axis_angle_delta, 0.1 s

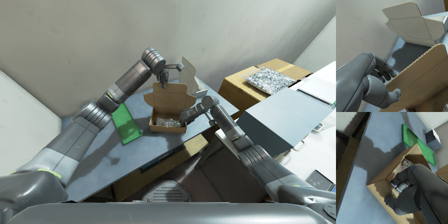R 478 -116 57, 18 1 -98, -18 98 -3, 4, tips 17 39 123, 21 60 124, 4 55 125, -12 52 121, -28 56 110. L 598 19 273, 5 0 -100, -98 18 -5, 27, tips 16 -28 123, 20 -69 125, 4 -70 125, -12 -69 122, -28 -72 109. Base. Head 0 50. Camera 71 -1 663, 64 0 -77, 0 -100 0

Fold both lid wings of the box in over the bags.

right position: 0.0 0.0 0.1; rotation: -0.86 -0.43 -0.29 0.1; gripper: 0.0; thumb: 0.0 2.2 -1.0; index: -0.1 -1.1 -0.4; middle: 0.1 -1.0 -0.5; ring: 0.0 -0.2 -0.1; little: 0.0 0.0 0.0
left position: 0.0 0.0 -0.2; rotation: -0.50 -0.77 -0.39 0.1; gripper: 2.8; thumb: -0.1 -0.1 0.1; index: 0.0 0.1 0.0; middle: 0.0 0.0 0.0; ring: 0.0 0.0 0.0; little: 0.0 0.0 0.0
base: 0.0 0.0 0.0
